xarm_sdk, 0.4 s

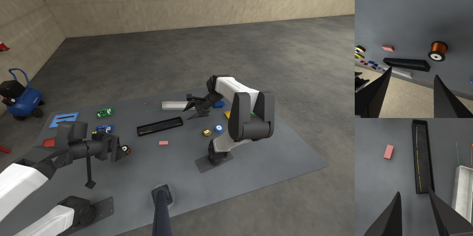R 287 -237 146, 23 56 -80, 96 2 30, 49. L 223 125 115, 33 -61 -72, 70 67 -24, 75. Camera -90 -29 640, 58 -24 -78, -38 -92 0
right.set_servo_cartesian([286.5, -237.1, 145.6, 159.7, -31.8, 102.3])
right.set_gripper_position(555)
left.set_servo_cartesian([222.8, 125.3, 115.1, -161.5, 40.6, 146.0])
left.set_gripper_position(850)

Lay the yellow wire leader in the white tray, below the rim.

right.set_servo_cartesian([297.1, -202.7, 128.7, 156.2, -17.7, 134.4])
right.set_gripper_position(351)
